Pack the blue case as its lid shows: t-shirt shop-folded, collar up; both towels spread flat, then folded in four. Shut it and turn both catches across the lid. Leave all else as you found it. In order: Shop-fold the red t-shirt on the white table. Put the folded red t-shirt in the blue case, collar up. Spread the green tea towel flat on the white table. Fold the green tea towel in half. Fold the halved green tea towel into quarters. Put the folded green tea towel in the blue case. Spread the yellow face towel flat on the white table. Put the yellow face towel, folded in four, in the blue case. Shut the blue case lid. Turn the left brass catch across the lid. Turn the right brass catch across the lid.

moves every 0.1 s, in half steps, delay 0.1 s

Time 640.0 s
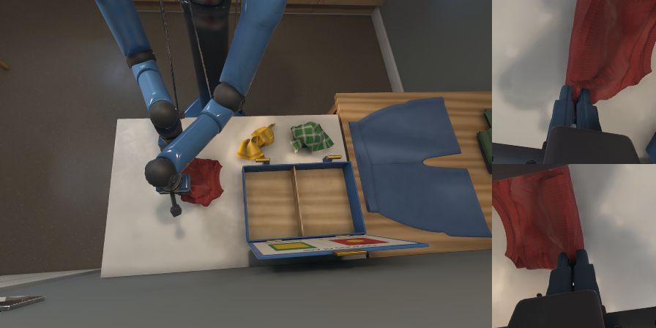C572 R458712323508597476400507494007e421681406 L460712295507600501600493506007e498667361

R500450500e501460497 L500450500e500460500
R500458500e501460497 L500458500e500460500
R500460500e500460500 L500460500e500460500
R500460500e500460500 L500460500e500460500
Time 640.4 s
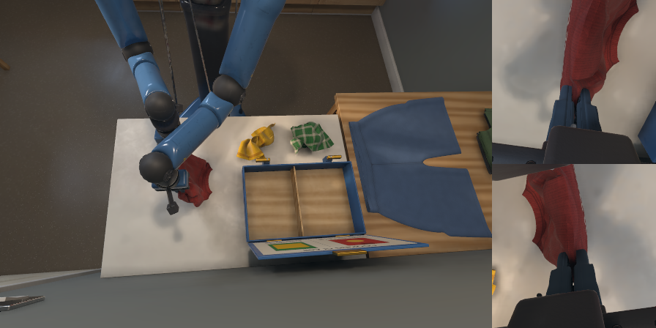C572 R458702323508597476400507494007e421672405 L460702295507600501600493506007e498658360

R498460501e500460500 L500458500e500460500
R499462503e500460500 L500462500e501460502
R501462502e500460500 L500462500e501460502
R500458500e500460500 L501460502e501460502
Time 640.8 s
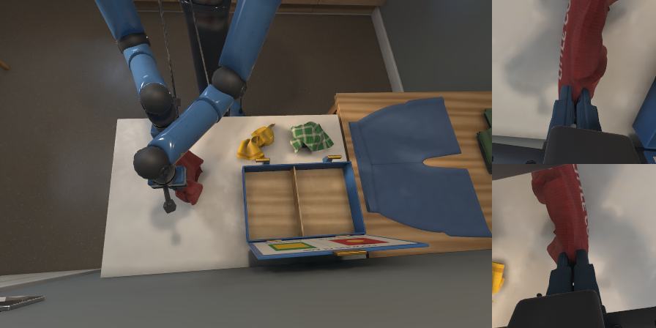C572 R458693323508597476400507494007e421664405 L460693295507600501600493506007e498649360

R500460500e500458500 L500460500e501460502
R500460500e500460500 L500460500e501460502
R501460502e500460500 L500458500e500460500
R500458500e500460500 L500458500e501460502
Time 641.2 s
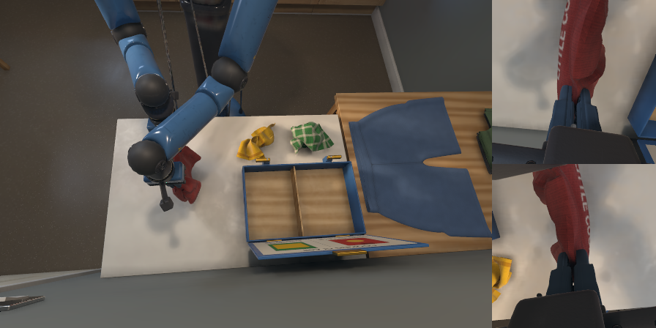C572 R458684323508597476400507494007e421655405 L460684295507600501600493506007e498641360

R500466500e501460502 L500466500e501460502
R500476500e499464503 L500478500e503466503
Re499480503 L501490502e503482503
hold
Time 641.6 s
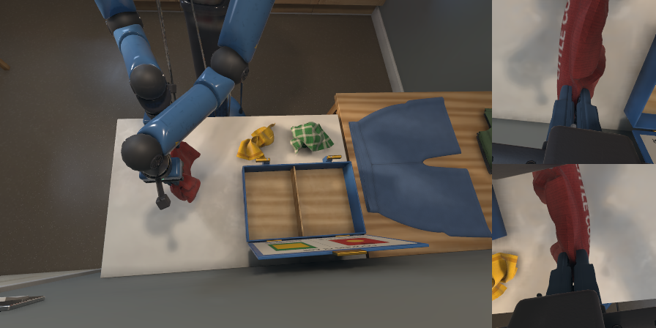C572 R458677323508597476400507494007e421646406 L460677295507600501600493506007e498632361

hold
hold
hold
hold
L500498500
